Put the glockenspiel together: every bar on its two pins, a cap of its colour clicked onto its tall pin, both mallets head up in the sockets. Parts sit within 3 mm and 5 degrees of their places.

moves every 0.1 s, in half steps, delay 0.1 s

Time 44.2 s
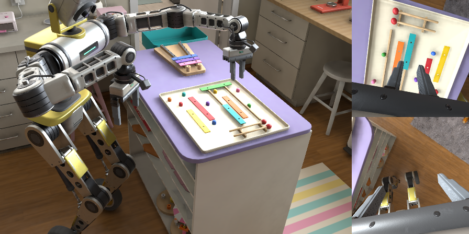C534 R466674509500600500459500409110e412630462 L570685590507598484409500460029e508639641

hold
hold
L500514500502500501508
L500532500
L500556500504500502500
L502574501505500503500
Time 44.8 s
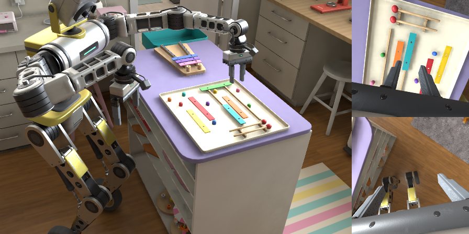C534 R466674509500600500459500409110e412630462 L570691590506599486409500459037e508642641

L500590500507500503500
L500598500507500503500
L502592501505502503500
L500576500504502500500
L499552502503500499500
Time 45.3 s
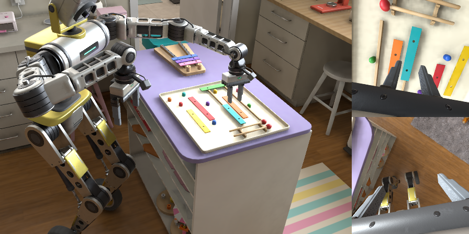C534 R466674509500600500459500409110e412630462 L570714590503600491408500460037e509651636

L500532500
L500516500
hold
hold
hold
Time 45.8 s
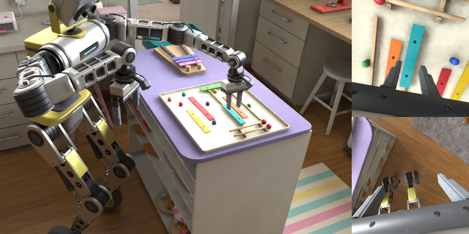C534 R466674509500600500459500409110e412630462 L570720590504600492408500460037e509655635

L500514500
L500528500502498501500
L500532500
L500528500
L500516500
